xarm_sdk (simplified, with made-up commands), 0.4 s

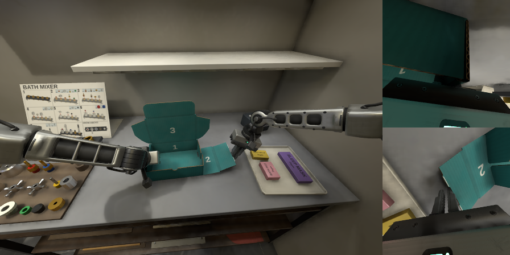R 474 -257 834, 1 31 -95, 28 91 30, 9. L 509 117 828, 61 -3 -80, 2 100 -3, 9. Base. Head -8 38. Camera 125 -12 1293, 78 -11 -62, -14 -99 0
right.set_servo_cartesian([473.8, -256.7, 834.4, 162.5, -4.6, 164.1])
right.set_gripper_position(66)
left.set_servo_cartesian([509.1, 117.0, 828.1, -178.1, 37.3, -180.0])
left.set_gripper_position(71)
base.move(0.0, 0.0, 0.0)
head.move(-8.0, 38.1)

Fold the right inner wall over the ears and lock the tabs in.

right.set_servo_cartesian([472.0, -231.3, 877.7, 152.4, -6.4, 166.3])
right.set_gripper_position(291)
left.set_servo_cartesian([508.5, 113.4, 826.0, -180.0, 38.1, -181.6])
left.set_gripper_position(0)
base.move(-0.1, 0.0, 0.0)
